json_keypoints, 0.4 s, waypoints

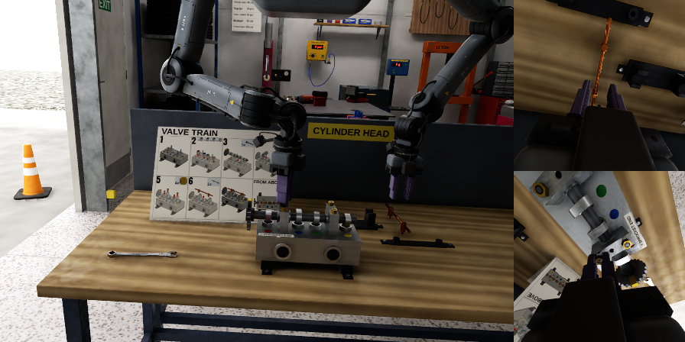R 180 -39 154, 1 0 -100, 92 -40 1, 12. L -32 325 104, 0 0 -100, 4 -100 0, 32. Base. Camera 1116 -78 495, -96 -3 -28, -5 100 4
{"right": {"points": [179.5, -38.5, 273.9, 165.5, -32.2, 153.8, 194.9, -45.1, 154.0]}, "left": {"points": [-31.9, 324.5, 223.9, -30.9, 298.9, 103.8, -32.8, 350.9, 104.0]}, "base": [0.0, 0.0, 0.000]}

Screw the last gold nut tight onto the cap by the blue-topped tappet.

{"right": {"points": [180.6, -38.6, 273.9, 177.1, -29.1, 154.0, 183.6, -48.2, 153.9]}, "left": {"points": [-31.6, 324.3, 224.1, -30.5, 298.8, 104.1, -32.4, 350.7, 104.2]}}
